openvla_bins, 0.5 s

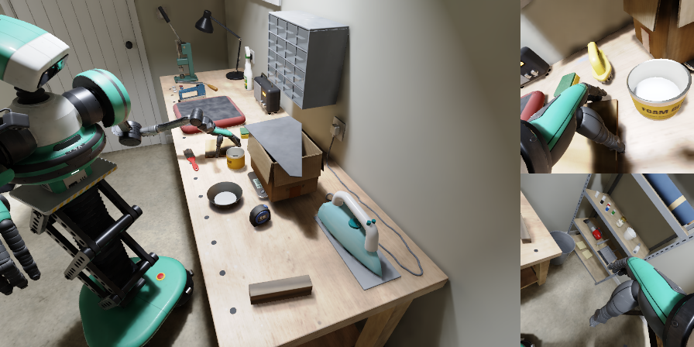R -383 125 450, -1 79 61, 71 43 -56, 96, tips 15 -12 123, 21 106 124, 4 106 125, -13 107 122, -28 104 102. L -149 -102 1334, 13 87 47, -86 34 -38, 96, tips 16 12 123, 21 -106 124, 4 -106 125, -12 -107 121, -28 -104 102. Camera 749, 0 -79 -61

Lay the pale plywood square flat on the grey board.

128 128 128 128 128 128 255 128 128 128 128 128 128 128 128 128 128 128 128 128 128 128 105 105 159 128 109 113 255 128 128 128 128 128 128 128 128 128 128 128 128 128 128 128
